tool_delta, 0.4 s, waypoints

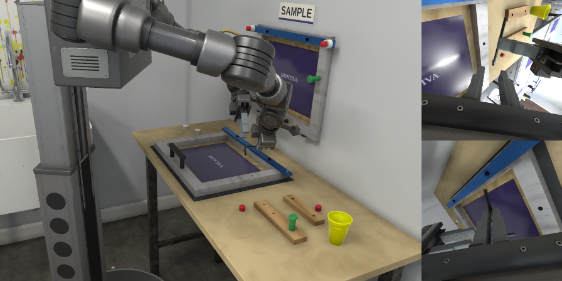R 179 486 1172, -6 78 63, 5 63 -77, 5. L 130 459 1221, 7 64 -76, 6 -77 -64, 25. Base. Camera 602, 1 37 93, 100 -3 0

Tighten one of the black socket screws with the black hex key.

R500495503502500498495 L500501500 B500500500
